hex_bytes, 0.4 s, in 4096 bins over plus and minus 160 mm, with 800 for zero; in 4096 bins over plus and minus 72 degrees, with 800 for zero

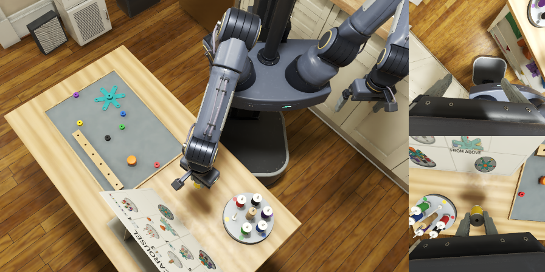R 29 1015 360, 0 100 1, -78 -1 63, 27. L 513 890 560, 0 100 0, -100 0 -1, 110. Base. Camera 1185, 4 89 45, 100 -5 0

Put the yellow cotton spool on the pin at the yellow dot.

79233D79C800800800FF78007FC801800800800000800800800
